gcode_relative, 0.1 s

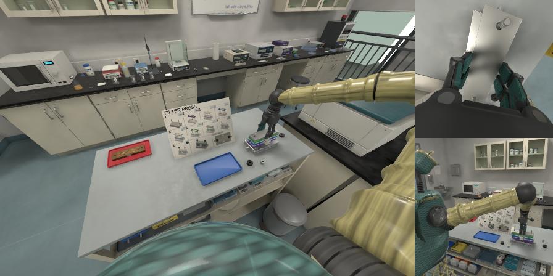R 671 -523 112, -1 1 -100, -98 -18 1, 56. Base. Head -14 44. Camera 130 -21 687, 70 -17 -70, -24 -97 0

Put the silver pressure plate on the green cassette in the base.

G91 G1 X0.1 Y0.2 Z-3.1 A0.0 B-0.1 C0.3 S69.9
